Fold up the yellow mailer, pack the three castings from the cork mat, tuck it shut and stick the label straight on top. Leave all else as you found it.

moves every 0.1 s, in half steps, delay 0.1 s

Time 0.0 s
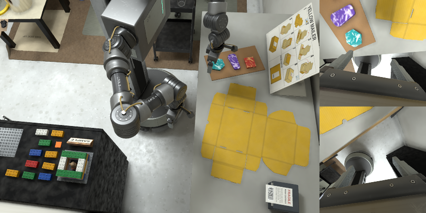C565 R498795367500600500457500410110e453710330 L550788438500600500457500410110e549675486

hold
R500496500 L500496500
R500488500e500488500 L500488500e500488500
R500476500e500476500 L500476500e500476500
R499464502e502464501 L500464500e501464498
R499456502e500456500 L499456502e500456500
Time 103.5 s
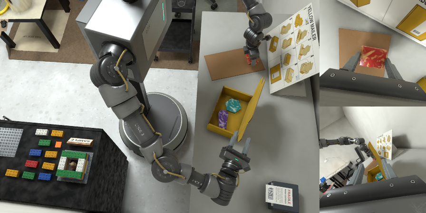C565 R569764331545500589585532458050e487729294 L610813459521598502508500400070e575715508

L473464420500514500500
L468462414500516500500
L464456403500518500500e519486435
L460456395500520500500e518484422
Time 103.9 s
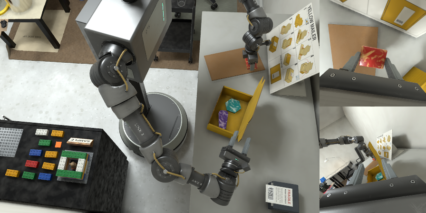C565 R569764331545500589585532458050e487729294 L604806443521598500497500400070e578714497

L458466388500520500500e514490410
L456480387500522500500
L457488384502522501500
L458492382500522500500
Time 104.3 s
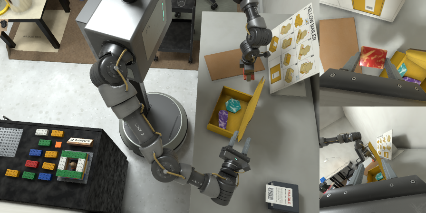C565 R569764331545500589585532458050e487729294 L596801424521598497485500401070e580713483

L458496382500522500500
L455498383500522500500e481498395
L455498383500520500500e475494394
L455498383498520499500e467496391
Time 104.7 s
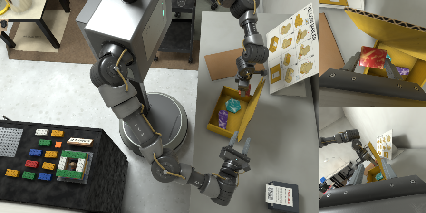C565 R569764331545500589585532458050e487729294 L587800400520598494470501405070e577714462

L457502390498518499500e462498400
L462500400500514500500
L473502418
L481504433
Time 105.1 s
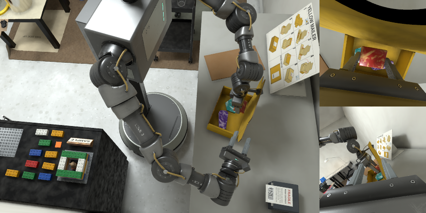C565 R569764331545500589585532458050e487729294 L579800378519598492458500409070e569713441

L487512450498500499500
L488524458
L493552475
L499578491
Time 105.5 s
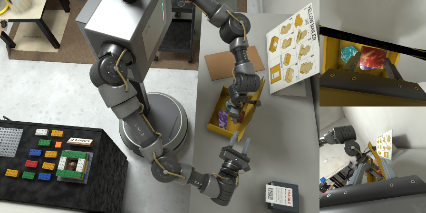C565 R569764331545500589585532458050e487729294 L575802366519598491458500409070e561713429

L500592500
L501590503
L499568502
L500544500500500500512
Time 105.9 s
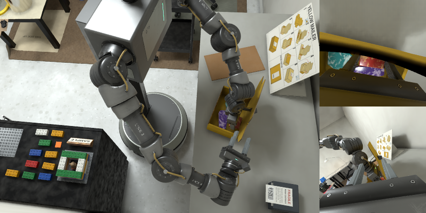C565 R569764331545500589585532458050e487729294 L575819365519598491458500409070e552722424

L500520500
hold
hold
hold
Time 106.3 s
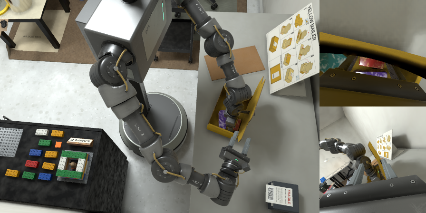C565 R569764331545500589585532458050e487729294 L575825365519598492458500409082e547725422

hold
hold
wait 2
R510494516495500490500 L500472500
R518490529490498478500 L500442500e549466524
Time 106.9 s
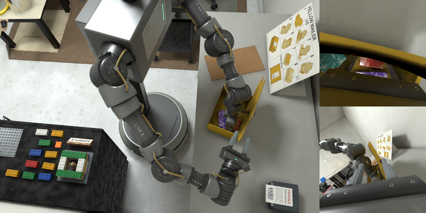C565 R569764331545500589585532458050e487729294 L575825365519598492458500409082e547725422

R523486539486498470500 L502408501
R526488538486498472495 L501398509500502500494
R524490537488498477500 L505408531496512499500
R520492536493498483487 L508432561492524498485
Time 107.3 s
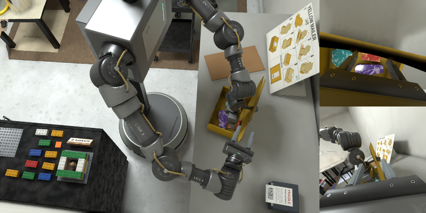C565 R573762337544500590589514457050e488731296 L575810365519598491457500410082e558717427

R518496537 L511456592489534496500
R517498539499500497493 L515466605485538495491e575484656
R517498539 L513474613485542495500e561482664
R514498534498502499484 L510474614485542495491e546480668
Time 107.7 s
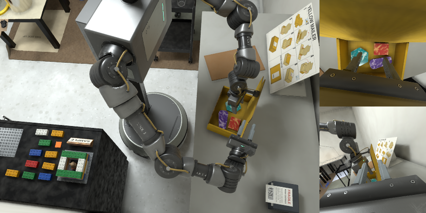C565 R577761345543499591590506458030e490732299 L577798380519596480440495420058e574713452

R508500521499500497500 L509474612484542497500
R502500507497500495483 L509472610484542497492
R500500500498500493500 L509472610485542495500
R495502503493500487500 L512472602485544495504
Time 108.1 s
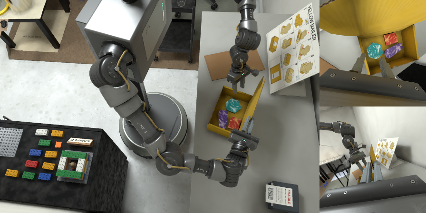C565 R579760349543500590590504457003e491734301 L580793403514592465419490442040e581709486

R478504510480500458500 L531462568481554494500
R463508518465500426500 L553454525477562493508e493462569
R454514519457500405500 L566448498474568490500e503458530
R455520517454500400500 L565448493476570490512
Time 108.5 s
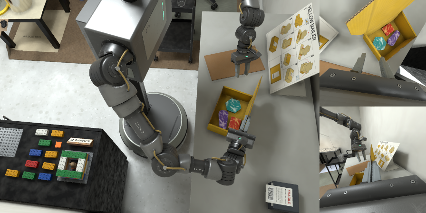C565 R575761351542500591587474459002e485736299 L586786417502586450404489476040e579704510

R457526516454502400500 L566450498475570492500
R459530516454500400500 L566452496475568492500
R469534513454500400500 L564470483479556493500
R476536509452500399500 L560486469485542495500
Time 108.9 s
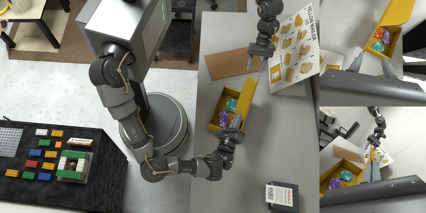C565 R567765355543499590548416477002e475739296 L599776416481577439403495524052e581696507

R488536505452500399500 L536500472492522498500
R494536500452500399500 L515502486
R503534499452500401500
R509530497452500401500
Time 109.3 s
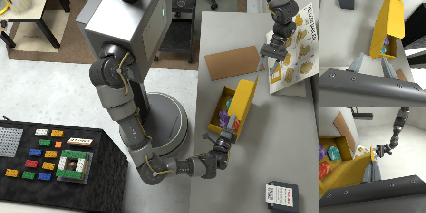C565 R564772356542499591481402507002e473738294 L607774411470573439410499543052e584695495

R517526493452500401500
R520520490459500411500 L500500500
R513506492485500468500
R503488497516500535500
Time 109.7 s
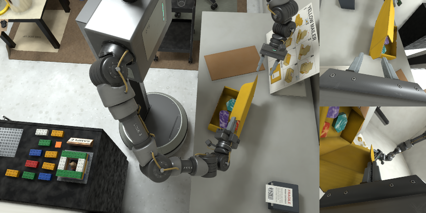C565 R566777355542500591427441534002e479735294 L607774412471573439409499542052e584695495

R497478501533500573500
R497476501537500581500
R503474499537500581500
R508472496537500581500
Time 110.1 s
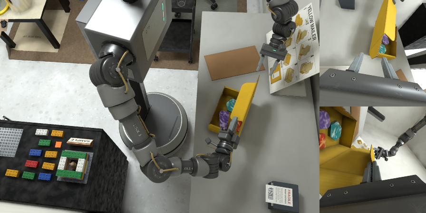C565 R567773355542500591460410519002e477736294 L607774412471573439409499542052e584695495

R512472495537500581500
R512474495537500577513
R510480495529500560500
R509486497522500545528
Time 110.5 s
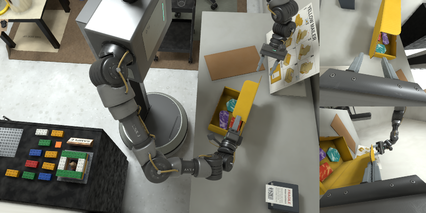C565 R569768354542500591508400497002e478736295 L607774412471573439409499542052e584695495

R509490497516500535500
R506488487514502530500
R489492455511502526500
R473496420507504525506
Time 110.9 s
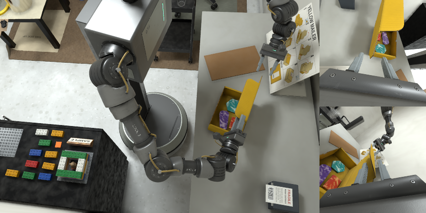C565 R570766353543500590534408484030e479737296 L607774412471573439409499542052e584695495

R470502415498512539500
R476506436491518556506
R480510452488522565500
R483512455487526569505
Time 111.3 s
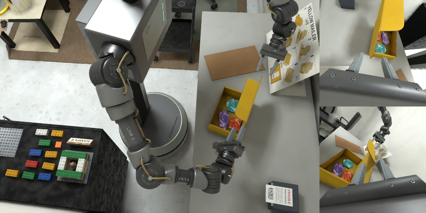C565 R565766338548512587557420480042e471733289 L607774412471573439409499542052e584695495

R491514462486526571500
R499516468488526572504
R510520480488524570500
R519524487486524571503
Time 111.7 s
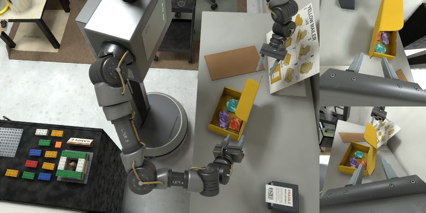C565 R563769331549543576584453472051e468727284 L607774412471573439409499542052e584695495

R523522493486524571500
R521518494487524567500e595450519
R514510496490516545500e569456513
R505504497
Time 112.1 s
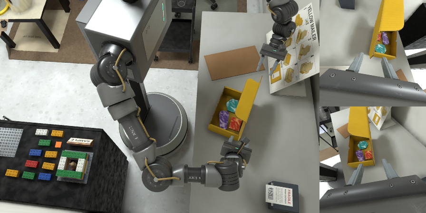C565 R567773328533569564591494459054e483719286 L607774412471573439409499542052e584695495

hold
hold
hold
R500500500
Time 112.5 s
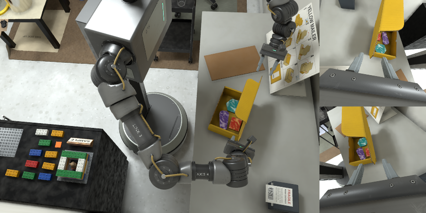C565 R568774328529573562590500457054e487717287 L607774412471573439409499542052e584695495

hold
R502500501 L501500503
hold
hold
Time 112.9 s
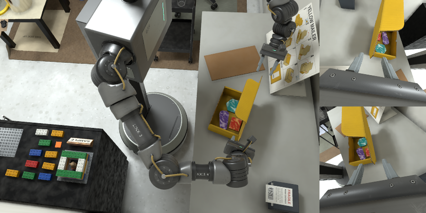C565 R568774328529573562590500457054e487717287 L607774412471573439409499542052e584695495

hold
L502500501
hold
R504508508501500498496 L496508492499500497497
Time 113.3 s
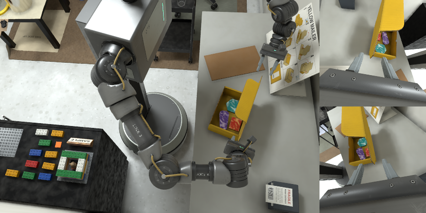C565 R568774328529573562590500457054e487717287 L607774412471573439409499542052e584695495

R508524521497500495500 L488524479497500495500
R511536531496500492492 L481536469496500492500
R514540534497498491500 L480540464494498492494
R512532527498498493477 L486532472496498492474
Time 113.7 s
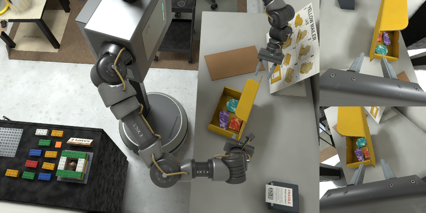C565 R570779332532573561590496457046e487720289 L605779408473573437409503542046e583698494

R506518514 L492518487
L499504497
R498500499
R498500499500502500477 L500498500500500500477
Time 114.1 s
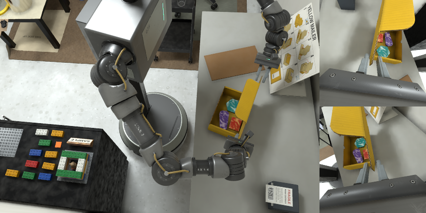C565 R571782335533573560591494458023e488722291 L603782405476573436409506542023e583702493

hold
R500500500 L500500500
hold
R499500504500510500500 L496502501500488500500
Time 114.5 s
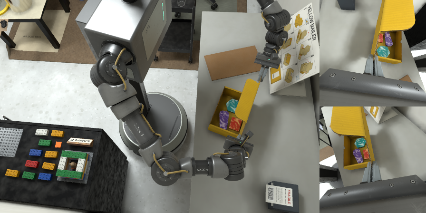C565 R571782335533573560590494458002e487723290 L603782405476573436409506542002e583702493

R493502510501532498500 L487502502497468501500
R485502514501548498500 L479502502497452501500e480526571
R481502519503556497500 L474502502496446501500
R483502520503556497500 L475502500495444503500
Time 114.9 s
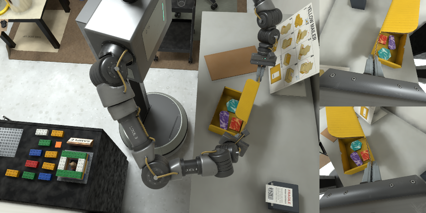C565 R569783336546572551578494438002e479728289 L601782406491573432402506519002e580705502

R486502519503556497500 L475502498493444502500
R487502521504554493500 L474504496492446499500
R488504524503554490500 L473504493490448497500
R485504527504554489500 L471506493489446494500
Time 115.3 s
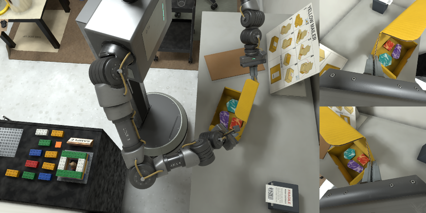C565 R566783339565570531549493413002e465737290 L597783406519570431402507481002e575712512

R485504527502554486500 L469506492487446494500e472556502
R487504527502550486500 L469506492487450494500
R490504526504544487500 L473506492487456494500
R493504523504540487500e456580599 L476508490487460496500
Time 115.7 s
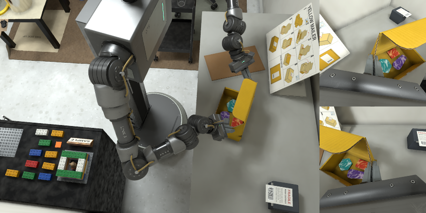C565 R563784344577563505513491401002e456749300 L591784405547564438416509446002e570722513

R493506521504538487500e461582622 L478508489487464496500e456578474
R493508521505538485500e474578643 L478508489485464493500e445588462
R491508522505536485500e485564648 L480508490485466493500e436594444
R491510522505536485500e492552653 L480510491485464493500e429594427
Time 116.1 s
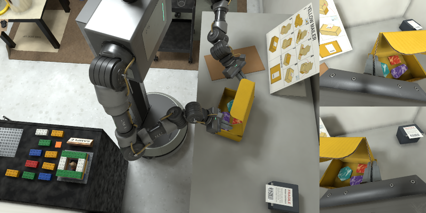C565 R562785348581556485486493401002e449765322 L587785404564557448434507425002e561737508

R491510520505536485500 L480510491483466493500e421590417
R488514519502534480500 L475514494483466488500e406588418
R483520520497530470500 L471522497478470478500e387584439
R478528518491522462500 L469532505475476467500e380574468
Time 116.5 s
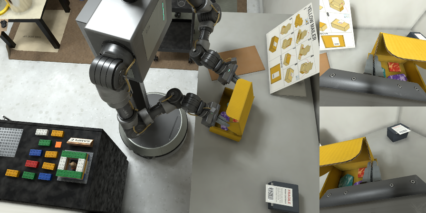C565 R560787352582547466462499408002e448772349 L584787402579547460454501411002e546755492

R474536515483512455500 L469538511476488457500e386558496
R473542512478504451500 L472544514478496451500e397542501
R474548509476500450500 L474548515476500449500e399536489
R479540508478500457500 L477544512480502456500e414528475
